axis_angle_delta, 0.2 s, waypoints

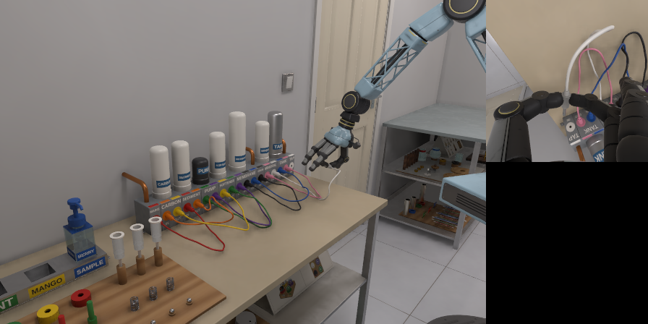R 567 417 903, 10 30 -95, -17 95 28, 7, tips 0 -18 156, 30 102 174, 0 12 159, -30 95 176. Base. Camera -698 1157 1415, 91 -27 -33, -29 -96 0

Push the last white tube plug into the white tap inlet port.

position: 3.3 0.5 -0.2; rotation: 0.46 -0.01 0.89 10.7; gripper: 0.0; thumb: 0.0 2.0 -1.3; index: 0.0 0.0 0.0; middle: 0.0 -3.3 -2.5; ring: 0.0 0.1 -0.1
base: 0.0 0.0 0.0
